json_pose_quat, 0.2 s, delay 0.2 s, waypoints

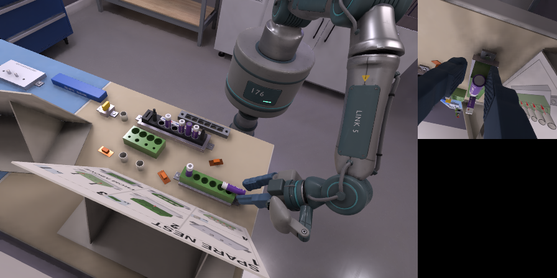R 672 -5 48, -7 -64 -77, 99 -10 0, 30. Base. Camera 950 -111 605, -61 -5 -79, -26 95 14
{"arm": {"position": [0.672, -0.005, 0.048], "rotation": [0.228, 0.697, 0.630, -0.254], "gripper": 0.030}, "base": [0.000, 0.000, 0.000]}

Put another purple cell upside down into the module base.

{"arm": {"position": [0.671, -0.007, 0.044], "gripper": 0.015}}
